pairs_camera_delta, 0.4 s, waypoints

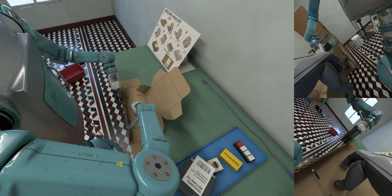R -40 95 746, 12 55 83, -43 -72 54, 42, tips 12 17 124, 21 74 125, 4 75 124. L -172 -9 808, 5 71 70, -42 -62 66, 50, tips 15 -14 125, 21 -80 126, 5 -79 126. Base. Camera 1467, -2 -61 -79

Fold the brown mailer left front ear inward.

R: position x=-2 y=+6 z=+6 rotation rx=+0.1 ry=-0.4 rz=+0.2 grip=-1 thumb thumb_x=+3 thumb_y=+3 thumb_z=+0 index index_x=+0 index_y=+3 index_z=+1 middle middle_x=+0 middle_y=+2 middle_z=+1 | L: position x=-7 y=+19 z=-9 rotation rx=+3.7 ry=-3.1 rz=+1.7 grip=+1 thumb thumb_x=+0 thumb_y=+0 thumb_z=+0 index index_x=+0 index_y=+0 index_z=+0 middle middle_x=-1 middle_y=-2 middle_z=+0 | base forward=+0 left=+0 turn_left=+0.0
